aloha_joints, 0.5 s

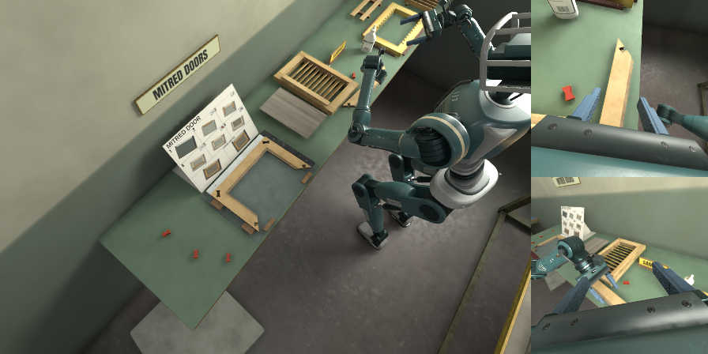R joints 34 51 -12 117 -90 62 -22, 495 -184 262, 53 76 -38, 83 -54 8, 110. L joints 45 4 -43 88 -127 86 -27, 489 -81 64, 10 -57 -82, -98 -17 0, 65. Torso joints 277. Base. Camera -43 976 1131, 35 -27 -90, -59 -80 1
[0.785, 0.070, -0.745, 1.533, -2.224, 1.502, -0.475, 0.59, 0.590, 0.896, -0.205, 2.038, -1.574, 1.088, -0.389, 1.00, 0.277, 0.000, 0.000, 0.000]

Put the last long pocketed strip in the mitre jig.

[0.770, 0.051, -0.771, 1.472, -2.244, 1.444, -0.503, 0.59, 0.591, 0.896, -0.205, 2.038, -1.574, 1.088, -0.388, 1.00, 0.277, 0.000, 0.000, 0.000]
